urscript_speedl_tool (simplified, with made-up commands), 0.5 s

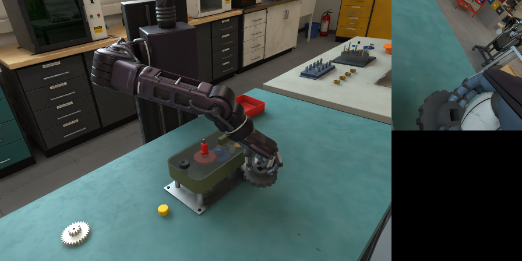R 131 431 534, 0 100 1, 98 0 -20, 30, tips 13 17 105, 20 59 105, 5 60 105, -9 35 49, -18 34 44. Camera 518, -3 51 86, 100 6 0

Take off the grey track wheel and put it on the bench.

speedl(in_tool([-0.002, 0.005, 0.101, 0.00, 0.00, 0.00]), a=5)
rq_move(206)
set_thumb([0.000, -0.010, 0.002])
set_index([0.002, 0.004, 0.001])
set_middle([0.000, 0.006, 0.002])
set_ring([0.000, 0.000, 0.000])
set_little([0.000, 0.000, 0.000])
